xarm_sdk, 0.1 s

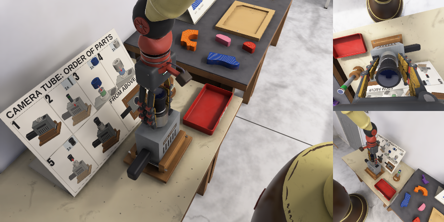R 524 24 191, -1 0 -100, 2 100 0, 63. Camera 213 402 756, 39 -53 -75, -80 -60 0
arm.set_servo_cartesian([524.0, 23.6, 190.9, -179.9, -0.4, 178.8])
arm.set_gripper_position(407)

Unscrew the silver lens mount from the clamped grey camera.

arm.set_servo_cartesian([523.6, 23.4, 191.2, -179.8, -0.4, 148.3])
arm.set_gripper_position(304)
